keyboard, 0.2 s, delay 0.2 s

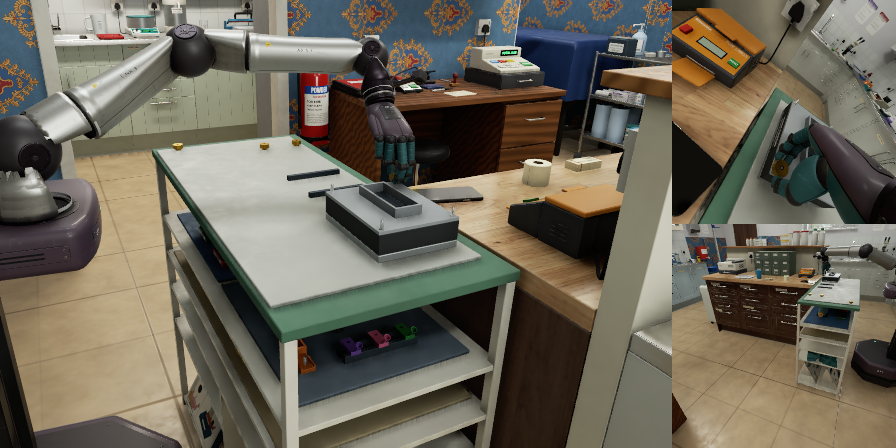R 123 351 1069, 0 100 1, 36 1 -93, 21, tips 14 28 124, 24 64 126, 6 64 126, -10 43 56, -22 42 51. Base. Camera 1294, 1 40 92, 100 -2 0

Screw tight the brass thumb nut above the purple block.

> f1 s2 q22 z11 thumb 1 1 0 index 0 -1 1 middle 0 -2 1 ring 0 -1 4 little 0 0 4
